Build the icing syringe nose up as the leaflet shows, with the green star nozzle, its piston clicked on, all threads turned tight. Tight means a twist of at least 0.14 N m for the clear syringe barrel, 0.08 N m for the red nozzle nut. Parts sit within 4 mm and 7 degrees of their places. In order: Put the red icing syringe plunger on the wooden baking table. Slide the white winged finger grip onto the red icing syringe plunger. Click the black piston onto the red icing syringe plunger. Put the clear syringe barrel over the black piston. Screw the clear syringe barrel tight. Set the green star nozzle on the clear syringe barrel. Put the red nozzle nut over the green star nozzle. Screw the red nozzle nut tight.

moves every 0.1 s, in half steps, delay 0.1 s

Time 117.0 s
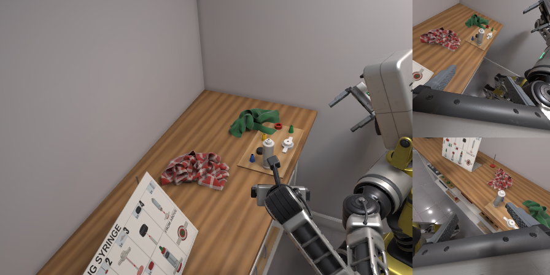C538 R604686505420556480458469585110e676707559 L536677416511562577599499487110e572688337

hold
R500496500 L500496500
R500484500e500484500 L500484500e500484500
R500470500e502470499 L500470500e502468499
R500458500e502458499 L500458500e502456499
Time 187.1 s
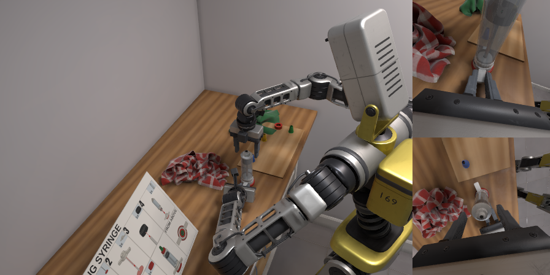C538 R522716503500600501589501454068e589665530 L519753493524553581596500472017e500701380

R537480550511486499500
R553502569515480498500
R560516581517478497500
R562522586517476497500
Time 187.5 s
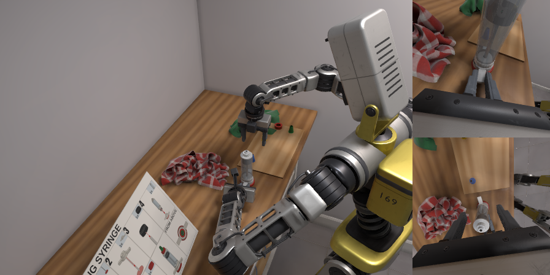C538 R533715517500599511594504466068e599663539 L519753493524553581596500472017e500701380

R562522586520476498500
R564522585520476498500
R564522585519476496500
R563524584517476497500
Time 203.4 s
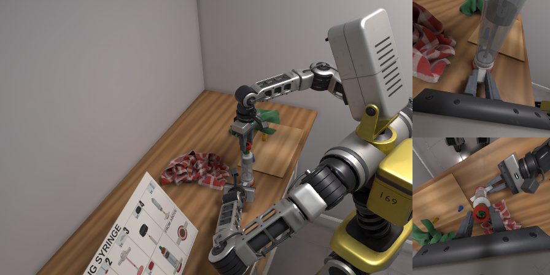C538 R521713502500600500438500422035e589657529 L519753493524553581596500472017e500701380

R500526500
R500518500
R500510500
R499506498500500500500
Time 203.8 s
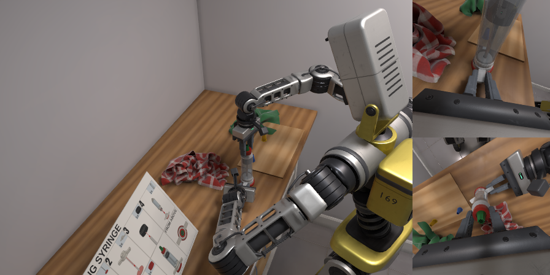C538 R522717502500600500438500422035e588659529 L519753493524553581596500472017e500701380

hold
hold
hold
R498506501500546500500
R498506501500592500500
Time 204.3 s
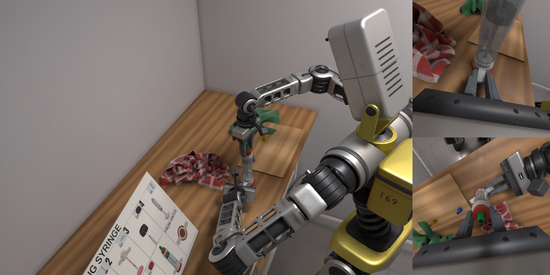C538 R521717502500600500435500424035e588659529 L519753493524553581596500472017e500701380

R500506500500608500500e502492499
R500506500500608500500
R498506501500608500500
R498506501500610500500
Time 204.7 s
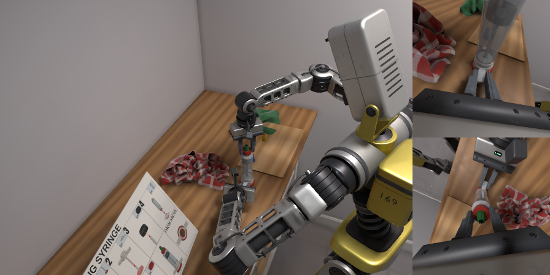C538 R521717502500600500400500494035e588657528 L519753493524553581596500472017e500701380

R500506500501610502500
R500506500501610502500
R498506501500610500500e500486496
R498506501500610500500
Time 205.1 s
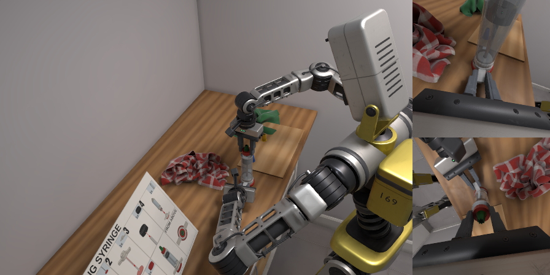C538 R522717502500600500428500569035e588655528 L519753493524553582596500472017e500701380

R498506501501610502500
R498506501503608501500
R498506501503608501500
R498506501503610501500
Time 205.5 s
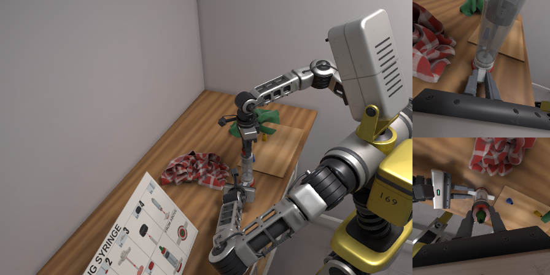C538 R521717502500600500501500600035e588652527 L519753493524553582596500472017e500701380

R500506500503610501500
R500506500502610499500
R500506500500608500500
R500506500502608499500
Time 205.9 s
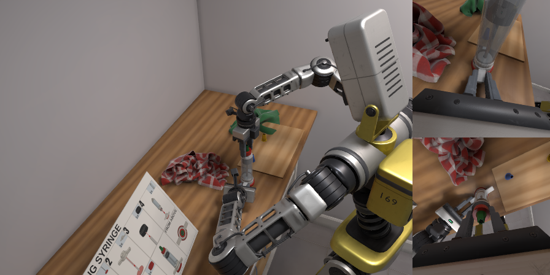C538 R521717502500600500575500567035e588650526 L519753493524553582596500472017e500701380

R500506500502610499500
R500506500500610500500e499480489
R500506500500608500500
R500506500500608500500
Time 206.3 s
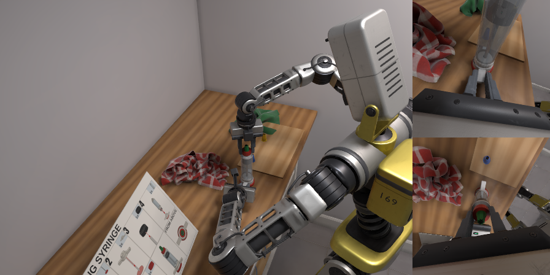C538 R521717502500600500600500491035e588646524 L519753493524553581596500472017e500701380

R500506500500610500500
R500506500500602500500
R498506501500564500500
R498506501500524500500
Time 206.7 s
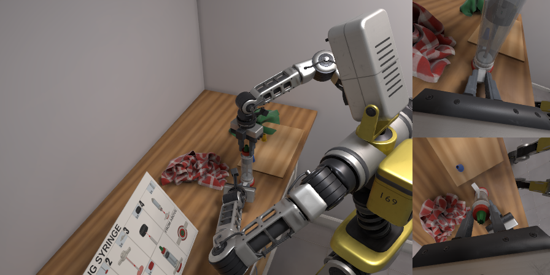C538 R522717502500600500567500426035e588643522 L519753493524553581596500472017e500701380

hold
hold
R500506500500500500511
hold
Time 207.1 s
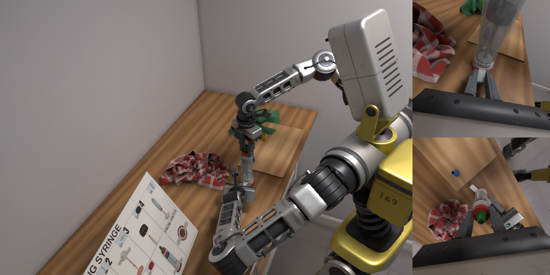C538 R521717502500600500563500422035e588643522 L519753493524553581596500472017e500701380

hold
hold
R500498500500492500500
R500498500500454500500
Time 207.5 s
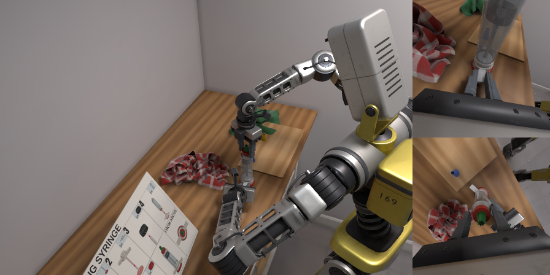C538 R521718502500600500564500423046e588643522 L519753493524553581596500472017e500701380

R500498500500414500500
R500498500500394500500
R500498500500390500500
R500500500500392500500
